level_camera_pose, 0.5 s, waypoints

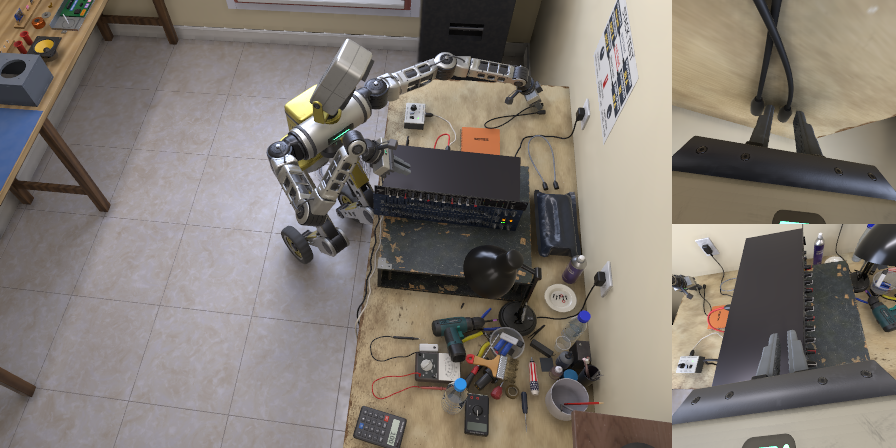R 125 1463 1078, 74 67 1, 2 0 -100, 12. L 711 1813 1642, 54 84 8, -15 0 99, 29. Base. Camera 2587, -5 85 52, 100 6 0
R531866519574567501502500400012 L678953660554584508485500599029 B500500500

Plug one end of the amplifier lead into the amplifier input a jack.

R531866519575567502502500400012 L679955661554584508485500599029
